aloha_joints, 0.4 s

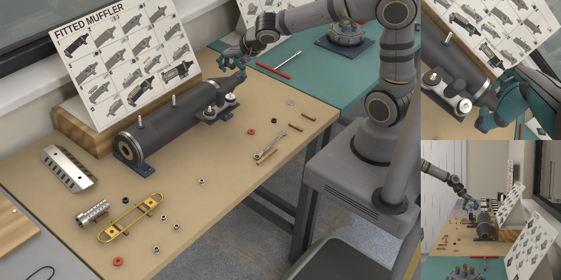R joints 6 3 29 115 -29 31 43, 479 140 1005, 0 0 -100, 100 -1 0, 26, tips 13 13 91, 13 66 92, 5 37 62. Torso joints 523. Base. Camera -304 1087 1828, 51 -56 -66, -74 -67 0
[0.112, 0.050, 0.507, 1.999, -0.504, 0.545, 0.755, 0.32, 0.013, 0.013, 0.091, 0.013, 0.066, 0.092, 0.005, 0.037, 0.062, 0.523, 0.000, 0.000, 0.000]

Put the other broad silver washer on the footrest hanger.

[0.112, 0.047, 0.508, 2.001, -0.503, 0.545, 0.755, 0.32, 0.013, 0.013, 0.091, 0.013, 0.066, 0.092, 0.005, 0.037, 0.062, 0.523, -0.017, 0.027, 0.000]
